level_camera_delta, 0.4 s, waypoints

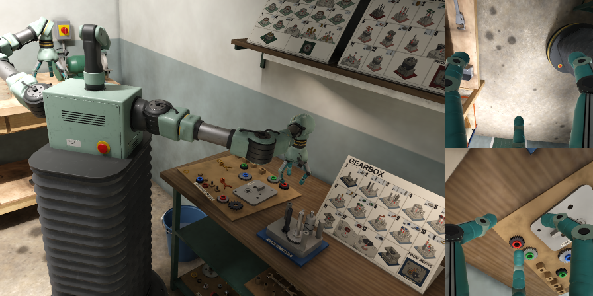R 345 721 1236, -1 100 0, -87 0 49, 71, tips 0 -43 146, 38 22 146, -38 22 146. L -777 521 1658, 0 100 0, 99 0 -15, 142, tips 0 82 147, 71 -41 147, -71 -41 147. Base. Camera 842, 4 44 90, 100 -9 0

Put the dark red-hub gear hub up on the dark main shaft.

R506550604500508499501t500500500i500500500m500500500 L500500500500500500500 B500500500
